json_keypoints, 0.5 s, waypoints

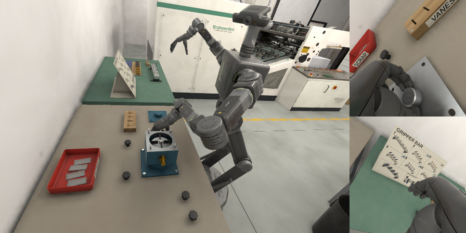R 332 -386 365, 0 0 -100, 100 0 0, 96, tips 15 -12 123, 21 106 124, 4 106 125, -13 107 122, -28 104 102. L 392 213 24, -2 11 -99, -98 -20 0, 35, tips 15 -22 124, 24 -71 125, 6 -72 125, -10 -40 66, -21 -39 59. Base. Camera 373 945 641, -5 -84 -54, -99 -2 13
{"right": {"points": [331.8, -385.6, 485.2, 273.7, -385.6, 365.3, 389.7, -385.6, 365.1], "thumb": [15.0, -12.0, 123.1], "index": [21.1, 105.6, 124.2], "middle": [4.0, 106.3, 125.3], "ring": [-12.5, 106.7, 121.6], "little": [-28.1, 104.4, 102.2]}, "left": {"points": [394.7, 199.5, 142.8, 365.5, 207.6, 23.4, 419.4, 218.4, 23.6], "thumb": [15.0, -21.8, 124.2], "index": [23.9, -71.4, 125.3], "middle": [6.3, -72.1, 125.0], "ring": [-9.6, -40.0, 65.6], "little": [-21.4, -39.4, 59.4]}, "base": [0.0, 0.0, 0.000]}

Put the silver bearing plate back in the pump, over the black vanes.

{"right": {"points": [331.8, -384.9, 485.4, 273.6, -385.1, 365.5, 389.6, -385.1, 365.3]}, "left": {"points": [394.8, 201.0, 143.3, 376.7, 209.8, 23.9, 408.8, 216.3, 23.9], "thumb": [16.5, -40.2, 120.4], "index": [23.0, -60.1, 123.1], "middle": [6.3, -61.7, 122.7], "ring": [-9.6, -40.0, 62.6], "little": [-21.0, -39.4, 56.3]}, "base": [-0.2, -0.1, 0.000]}
